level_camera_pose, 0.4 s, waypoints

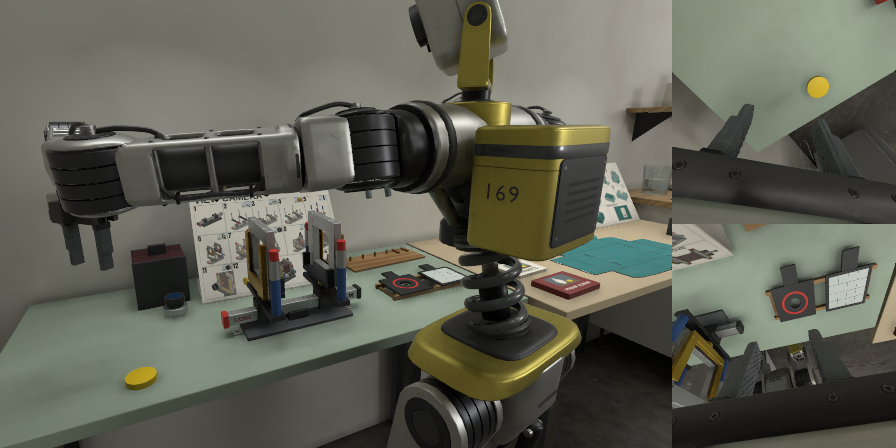R 121 188 1107, 15 94 -31, 90 0 43, 54. L -438 228 655, 1 100 0, 92 -1 -39, 66. Base. Camera 450, 0 24 97, 100 1 0
R530547527515594469590500543054 L390557414501600500592499461066 B500500500

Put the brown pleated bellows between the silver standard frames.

L390557414500600500592500461066 B500500367
